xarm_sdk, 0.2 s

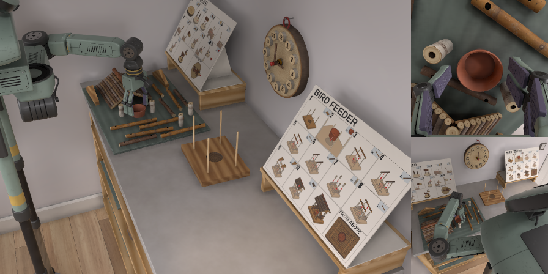R 587 181 45, 0 0 -100, -86 -50 0, 82. Base. Camera 233 -1358 982, 32 76 -57, 92 -38 1
arm.set_servo_cartesian([587.3, 180.6, 44.8, -179.8, 0.0, -59.8])
arm.set_gripper_position(581)
base.move(0.0, 0.0, 0.0)

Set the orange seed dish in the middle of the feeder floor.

arm.set_servo_cartesian([587.3, 180.6, 42.8, -179.7, -0.1, -59.8])
